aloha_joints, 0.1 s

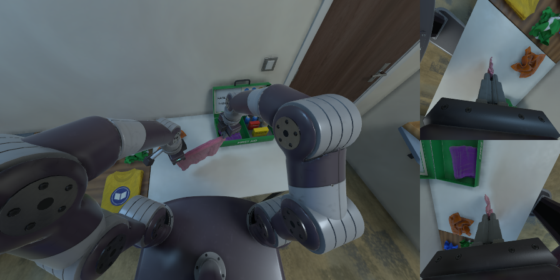R joints -17 -4 36 95 3 43 -105, 423 -71 312, 15 9 -99, -86 -49 -17, 4. L joints -19 -19 22 132 -12 38 -31, 298 139 313, 16 8 -98, 85 50 18, 4. Torso joints 731. Base. Head 0 54. Camera 19 -1 837, 58 0 -82, 0 -100 0
[-0.330, -0.325, 0.386, 2.298, -0.212, 0.665, -0.550, 0.05, -0.296, -0.066, 0.624, 1.659, 0.058, 0.756, -1.831, 0.05, 0.731, 0.000, 0.000, 0.000, 0.001, 0.950]

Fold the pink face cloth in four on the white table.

[-0.320, -0.303, 0.389, 2.281, -0.210, 0.663, -0.559, 0.06, -0.291, -0.042, 0.621, 1.638, 0.057, 0.760, -1.835, 0.05, 0.732, -0.045, 0.007, -0.055, -0.001, 0.949]
